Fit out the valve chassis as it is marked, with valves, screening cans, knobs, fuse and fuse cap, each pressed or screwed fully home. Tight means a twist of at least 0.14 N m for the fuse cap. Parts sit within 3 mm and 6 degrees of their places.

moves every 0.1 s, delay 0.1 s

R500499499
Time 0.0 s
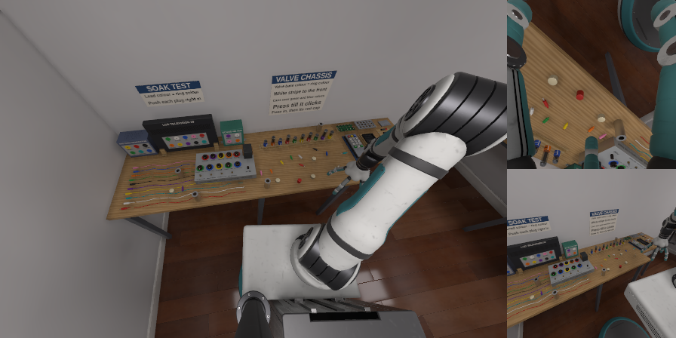C557 R614686356500600500400500497158t500410647i585472647m553573647r447573647l415472647e575544305

R499499495500505500500
R497499489500512500500
R496499485500517500500
R495499484500518500500
R495499484500518500500
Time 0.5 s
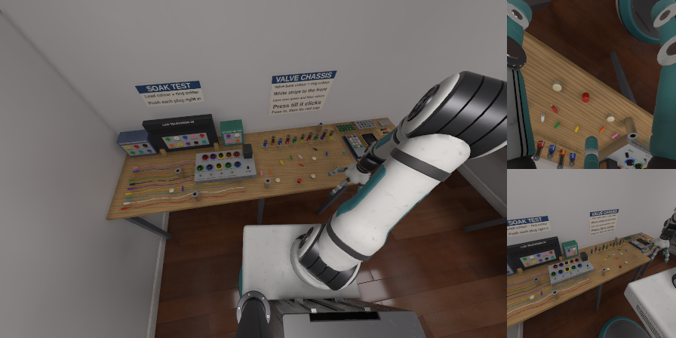C557 R613686352500600500401500516158t500410647i585472647m553573647r447573647l415472647e574542304

R495499484500518500500
R496500484500519500500
R496500484500519500500
R495499484500518500500
R495499484500518500500
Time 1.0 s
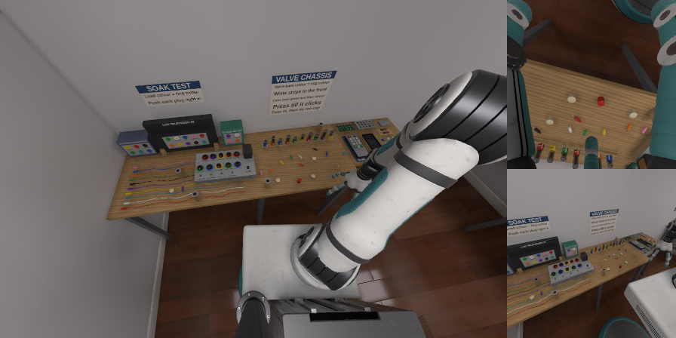C557 R610686344500600500413500549158t500410647i585472647m553573647r447573647l415472647e573540299

R496499485500517500500t500504500i496501500m498497500r502497500l504501500
R496499485500517500500t500507500i493502500m496494500r504494500l507502500
R497500489500512500500t500510500i491503500m494492500r506492500l509503500
R498500495500505500500t500510500i490503500m494492500r506492500l510503500
R500499499t500509500i490503500m494491500r506491500l510503500
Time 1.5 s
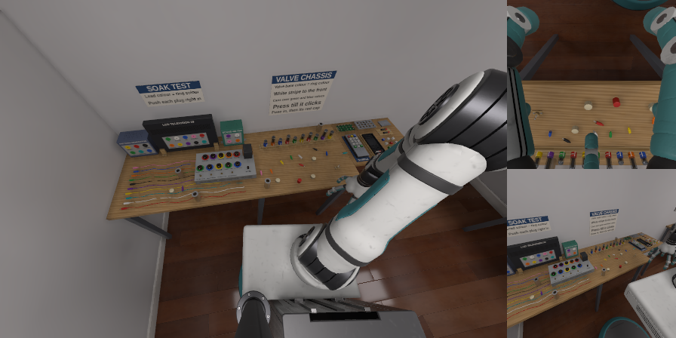C557 R608686337500600500429500570146t500419647i577475647m548566647r452566647l423475647e571538296

Rt500506500i490504500m494491500r506491500l510504500
Rt500505500i490504500m494491500r506491500l510504500
Rt500505500i490504500m493491500r507491500l510504500
Rt500507500i490503500m493491500r507491500l510503500
R500499499t500507500i489503500m493491500r507491500l511503500
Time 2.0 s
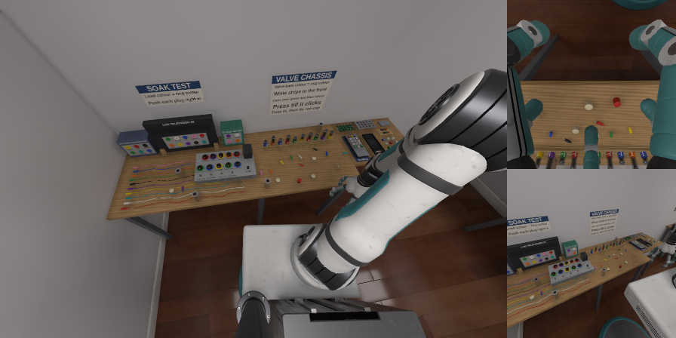C557 R608686337500600500429500570118t500429647i562480647m538552647r462552647l438480647e571538295

Rt500508500i489503500m493491500r507491500l511503500
Rt500508500i489503500m493491500r507491500l511503500
Rt500509500i489504500m493491500r507491500l511504500
Rt500509500i489504500m493490500r507490500l511504500
Rt500509500i489504500m493490500r507490500l511504500
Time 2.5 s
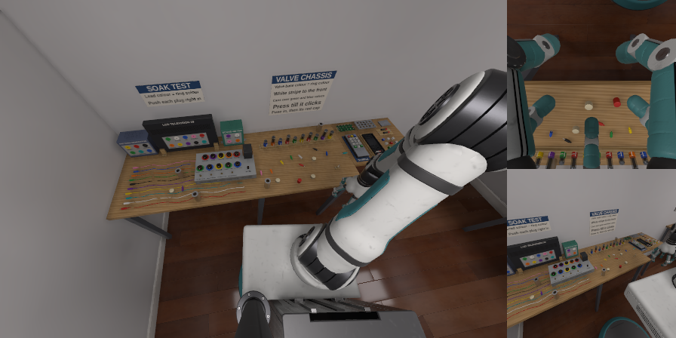C557 R609686337500600500429500570088t500442647i547485647m528539647r472539647l453485647e571538295

Rt500510500i489504500m493490500r507490500l511504500
Rt500510500i488504500m493490500r507490500l512504500
Rt500511500i488504500m493490500r507490500l512504500
Rt500511499i492502499m496495499r504495499l508502499
Rt500511499i494502499m496495499r504495499l506502499
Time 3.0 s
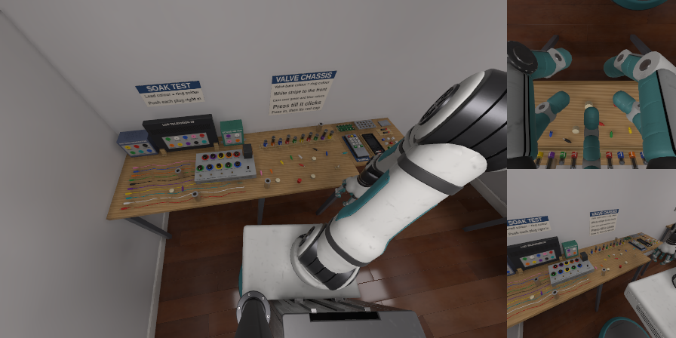C557 R609686337500600500429500570054t500457647i530490647m518525647r482525647l470490647e571538295

Rt500511500i496501500l504501500
Rt500511500i497501500l503501500
Rt500506498i489503496m494491496r506491496l511504496
Rt500500499i499500500m501500500r499500500l501500500 B503497504
Rt500502501m501501501r499501501 B510491514
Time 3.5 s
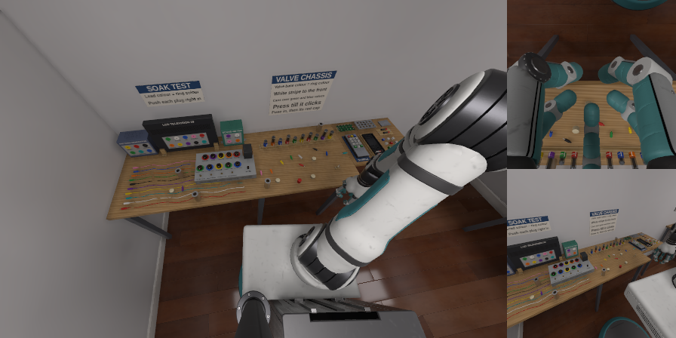C557 R609686337500600500429500570033t500472646i521493645m513519645r487519645l479493645e571538295

Rt500510497i489504495m494491495r506491495l511503495 B520483526
Rt500523489i471510481m482476482r518476482l528509481 B530476538
Rt500499501i503499501m501502501r499502501l497499501 B538469548
Rt500492504 B544464556
B548462561
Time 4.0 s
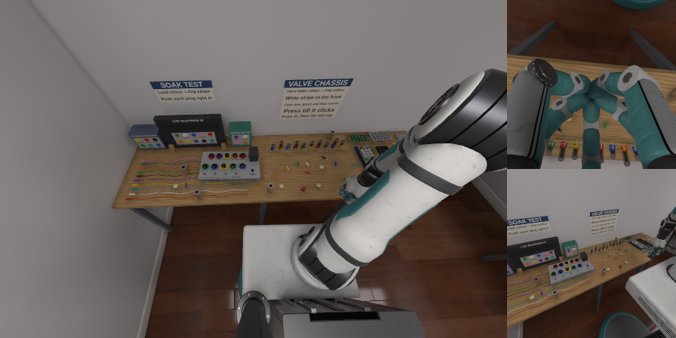C557 R609686337500600500429500570015t500481643i511495641m508511641r492511641l488495641e571538293

B550461564
B551460565
B549461564
B545464559
B540468552
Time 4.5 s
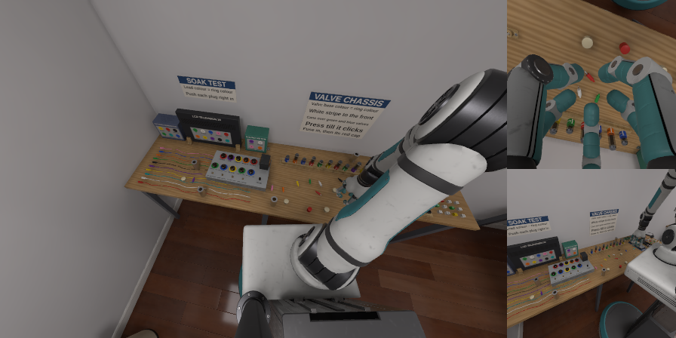C557 R608686337500600500429500570035t500474646i524492646m515521646r485521646l476492646e569538292

B533474543
B524480532
B514488519
B505495508
hold
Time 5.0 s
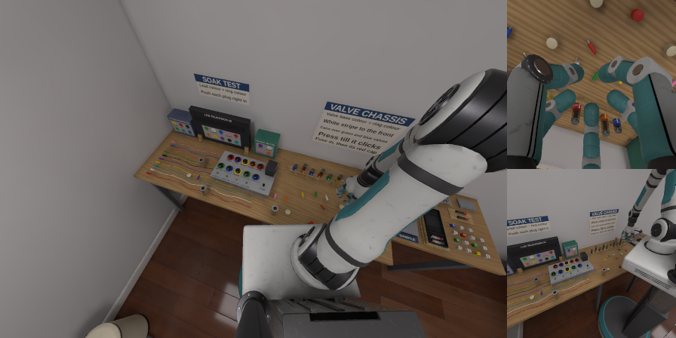C557 R608686336500600500429500570036t500474646i524492646m515521646r485521646l476492646e570538294

hold
hold
hold
hold
hold
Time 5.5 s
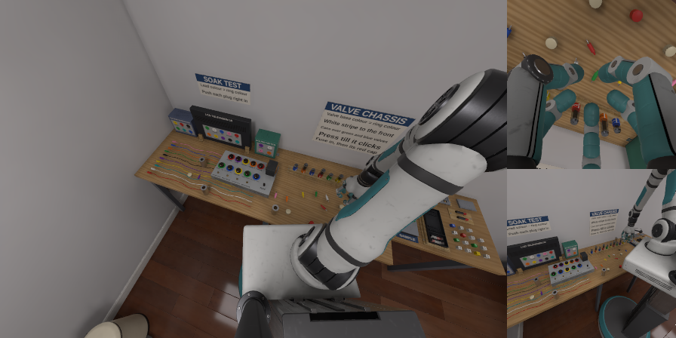C557 R609686337500600500429500570036t500474646i524492646m515521646r485521646l476492646e571538295

hold
R501500500
R509503504500501500500
R519508509500502500500
R530513515500504500500
R537515520500505500500
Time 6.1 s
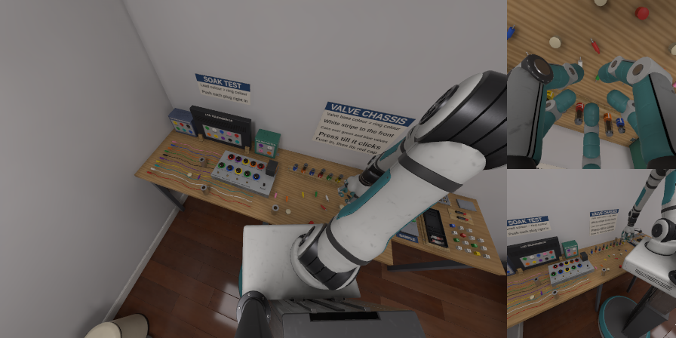C557 R613687339500600500430500571036t500474646i524492646m515521646r485521646l476492646e575540298

R541517522500505500500
R542517521500505500500
R542517521500505499500
R542517522501505499500
R541517522501505499500
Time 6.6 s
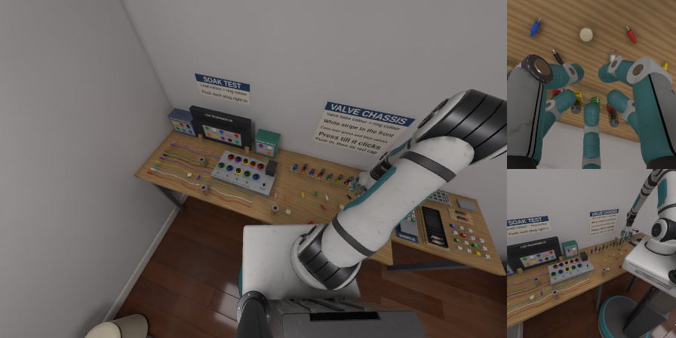C557 R634697351500600499437500578036t500474646i524492646m515521646r485521646l476492646e589553308

R541517521501506499500
R542517521500506499500
R542517521500505500500
R540517521501505500500
R538516520501505499500
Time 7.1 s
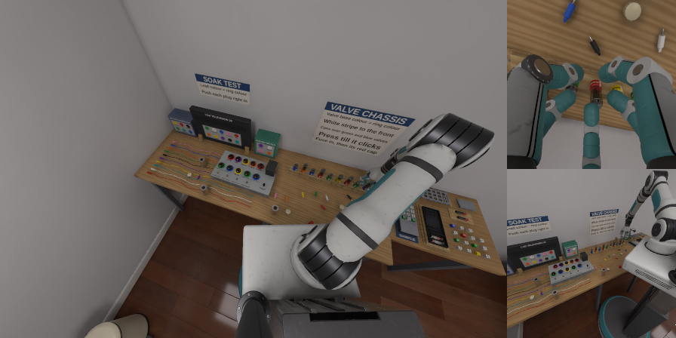C557 R656706363499600499445500583036t500474646i524492646m515521646r485521646l476492646e602572316

R535514518500504499500
R531511516500504499500
R525509513501503499500
R520508511501502499500
R515506508501502499500
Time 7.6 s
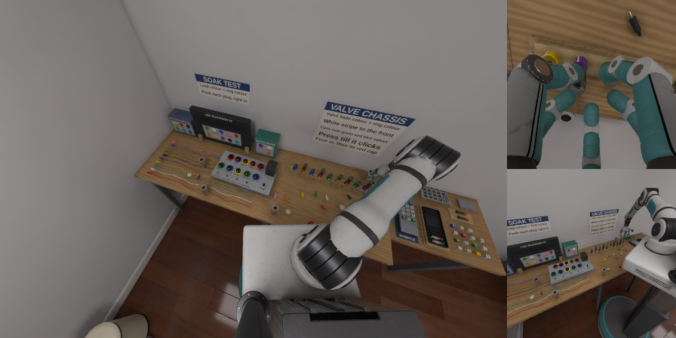C557 R674714373499600500451500587036t500474646i524492646m515521646r485521646l476492646e610592320

R511504505
R506501503500501500500
hold
hold
hold
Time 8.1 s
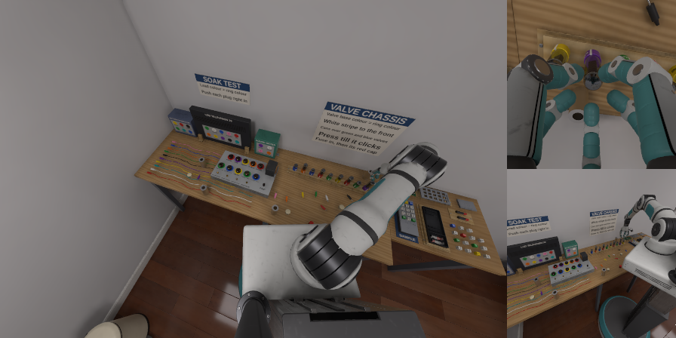C557 R680717376499600500454500589036t500474646i524492646m515521646r485521646l476492646e612601321

hold
hold
R498498499
hold
hold
R499498499
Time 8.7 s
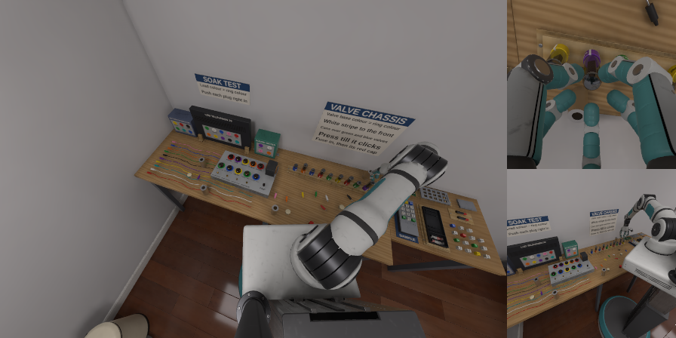C557 R679717376500600500453500589036t500474646i524492646m515521646r485521646l476492646e612600321

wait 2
R500503505
R500510511
R499523510
R499531505
R499529501
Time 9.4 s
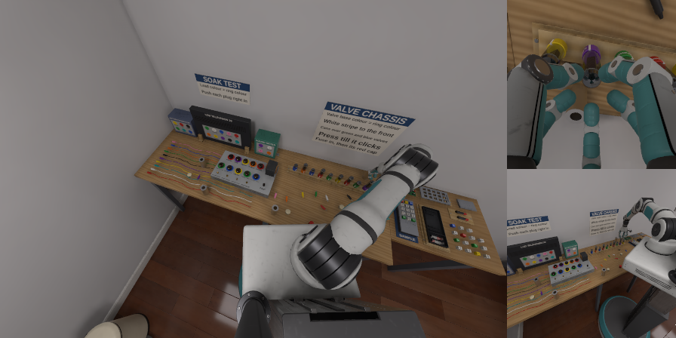C557 R679721380499600500453500588036t500474646i524492646m515521646r485521646l476492646e612607323

R499521499
R499510499
hold
hold
R499499499t500501500i499501500m499499500r501499500l501501500
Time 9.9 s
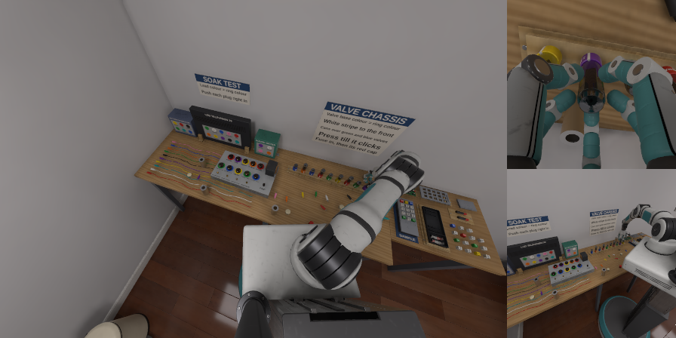C557 R679731380500600500453500589036t500474646i524492646m515521646r485521646l476492646e613617324

Rt500505500i496502500m498497500r502497500l504502500
hold
Rt500505500i495501500m497496500r503496500l505501500
Rt500505500i495501500m497496500r503496500l505501500
Rt500505500i495501500l505501500
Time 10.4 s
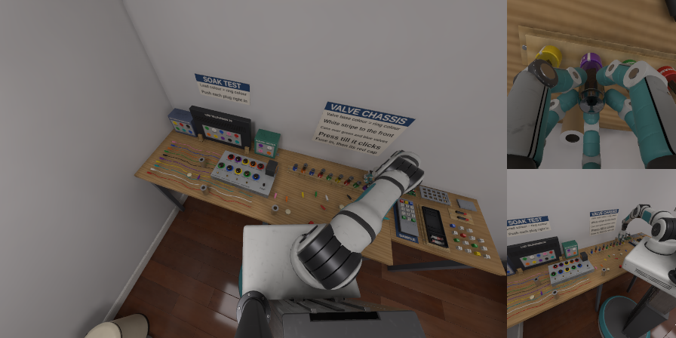C557 R679732380500600500453500589027t500479647i520493647m513517646r487517646l480493647e613617324

Rt500499500i499500500m501500500l501500500
Rt500505497i492503496m495493496r505494496l508503496
Rt500511494i485505491m490487491r509487491l516505491
Rt500516491i479507486m487482487r512483487l521507486
Ri480507487l520506487
Rt500514492
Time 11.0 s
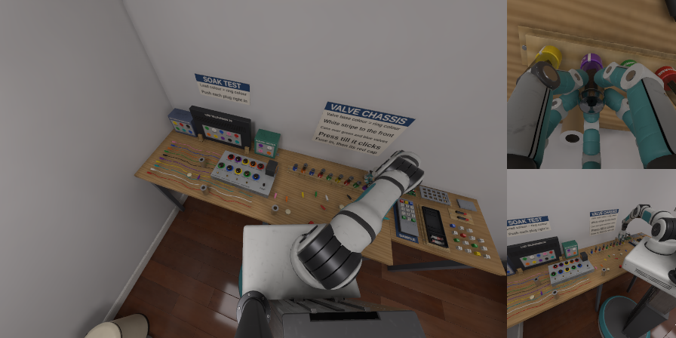C557 R679732380500600500453500589022t500481646i518494646m511515646r489515646l482495646e612617324

Rm488484489r511484489
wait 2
R499486499
R498471499
R495456500
R488451501500501500500
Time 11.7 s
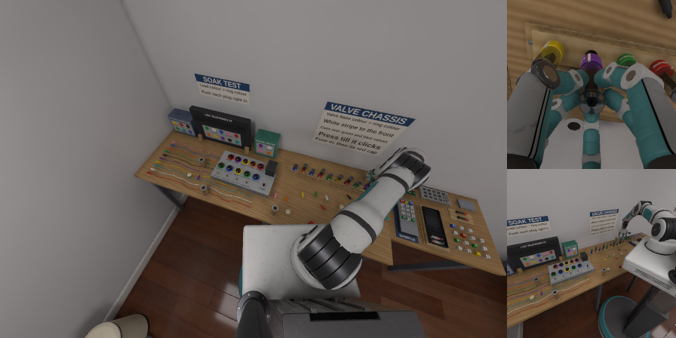C557 R679724380500600500454500589022t500482646i517494646m511515646r489515646l482495646e612611323

R477452505500502500500
R465459508500502500500
R454471510500502500500
R448483511500503500500
R446492512500503500500
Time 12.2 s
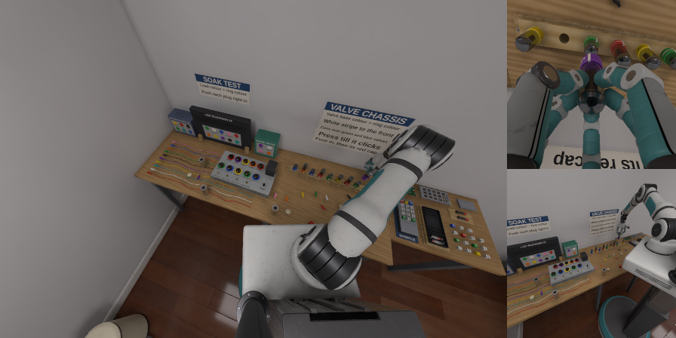C557 R662704384501600500457500590022t500482646i517494646m511515646r489515646l482495646e604585324

R446496512500503501500
R445497512500503501500
R445497512500503500500
R445497512500503500500l520504488
R445497512500503501500
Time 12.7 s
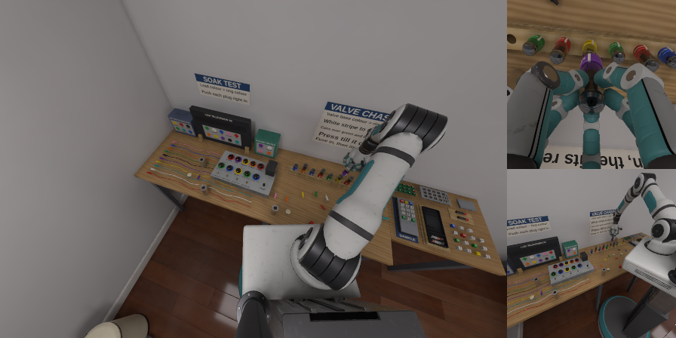C557 R633702391501600500462500593022t500482646i517494646m511515646r489515646l482495646e590572328

R445497513500503501500
R445497512500503501500
R446497512500503500500
R446498512500503500500
R445498513500503500500
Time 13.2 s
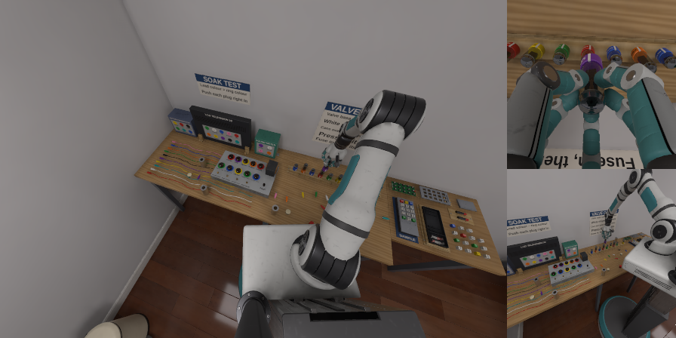C557 R604701397501600500467500595022t500482646i517494646m511515646r489515646l482494646e576566332

R445498512500503501500
R446497512500503501500
R447497512500503501500
R446497512500503500500
R446497512500503500500
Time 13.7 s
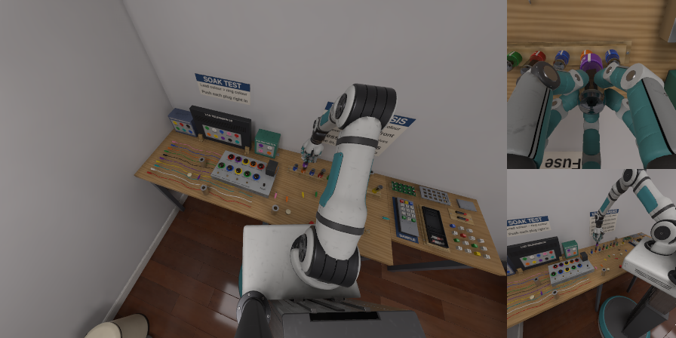C557 R575701404500600500473500596022t500482646i517494646m511515646r489515646l482494646e562564335

R446497512501503501500
R446498512501503501500r512485489
R447498513500503501500
R447497513500503500500
R447497512500503500500
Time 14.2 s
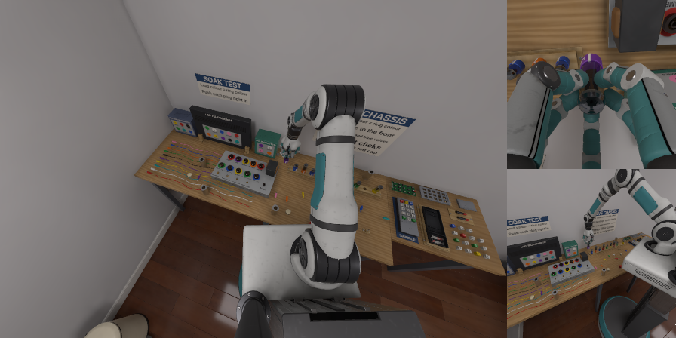C557 R546700411500600500479500598022t500482646i517494646m511515646r489515646l482494646e547565338

R446498512500502501500
R447498512500502501500
R447498512501503501500
R447497512501503501500
R447497512500503500500
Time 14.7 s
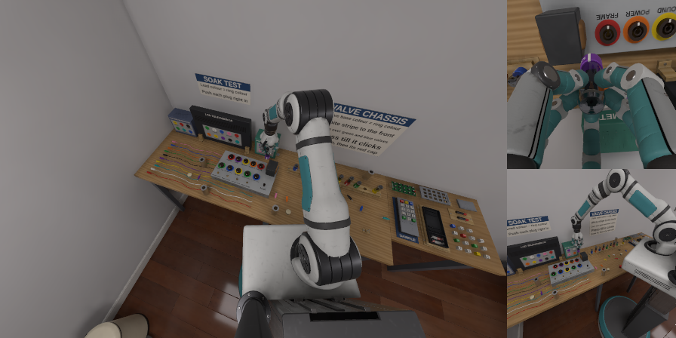C557 R516699417500600500484500599022t500482646i517494646m511515646r489515646l482494646e533570340

R447497512500503500500
R447498512500503501500
R448498512500503501500
R449500512501503501500
R454504511501503500500
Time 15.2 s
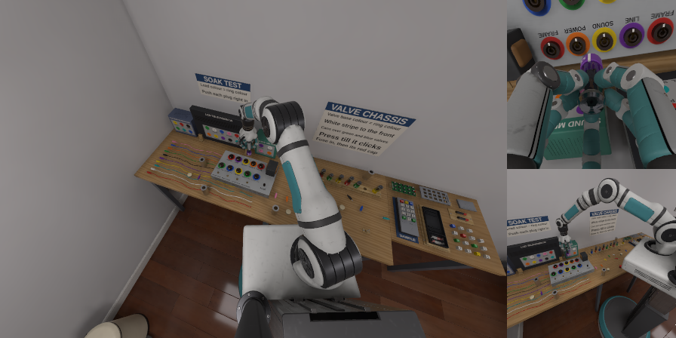C557 R487698424501600500489501599022t500482646i517494646m511515646r489515646l482494646e519581342

R460509509500502500500
R471515506500502501500
R480518504
R490516502
R496513500
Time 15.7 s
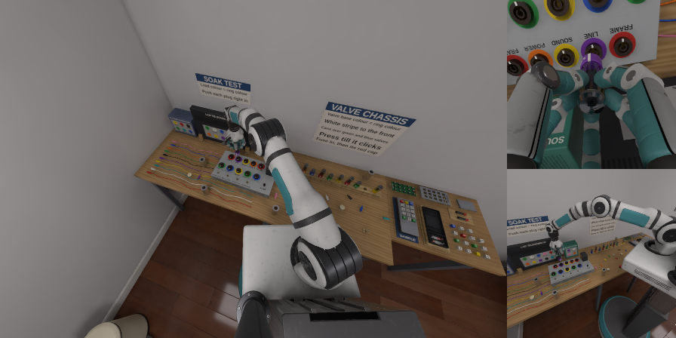C557 R470706428500600500493500600022t500482646i518494646m511515646r489515646l482494646e510597344

R500507499
hold
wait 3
R502498499
R503498499
hold
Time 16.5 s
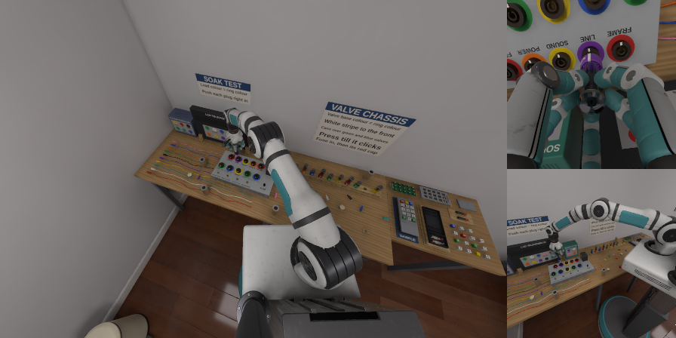C557 R469709428500600500493500600022t500482646i517494646m511515646r489515646l482494646e509601345

hold
hold
R504508502
R506518506
R506520505500501500500
R503516501
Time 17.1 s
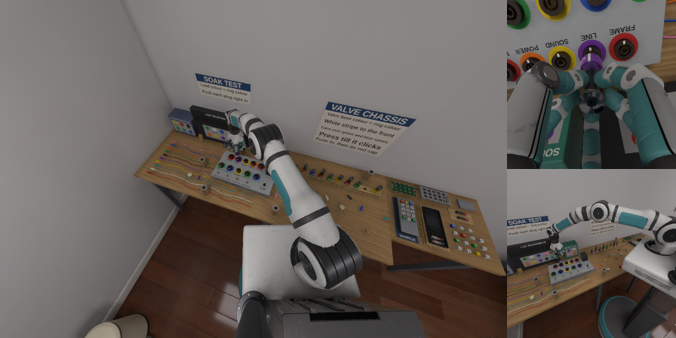C557 R471713430500600500493500600022t500482646i517494646m511515646r489515646l482494646e510605346

R501511498
R501508498
R501504499
hold
hold
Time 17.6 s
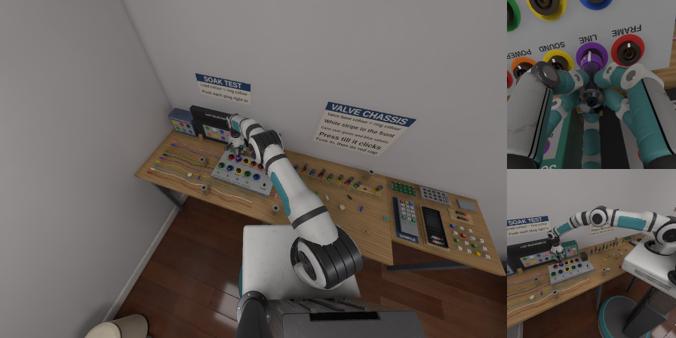C557 R471719430500600500494500600022t500482646i517494646m511515646r489515646l482494646e510611347

hold
R501503499
R501508499
R502511498
R502513498
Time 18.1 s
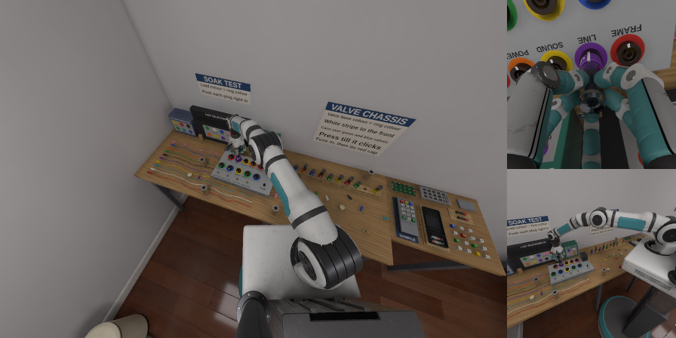C557 R471720431500600500494500600021t500482646i517494646m511515646r489515646l482494646e509613347

R502515498
R502517497r512484489l519506489
hold
hold
R502511498
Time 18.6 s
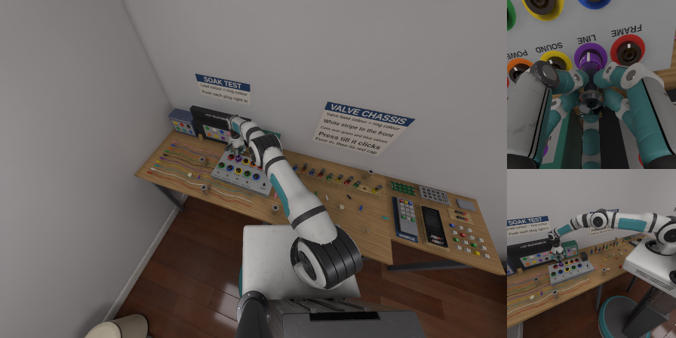C557 R470721432500600501494499600021t500481646i517494645m511515645r489514645l482494646e509615349

R502507497
R502506497
hold
hold
R502501498
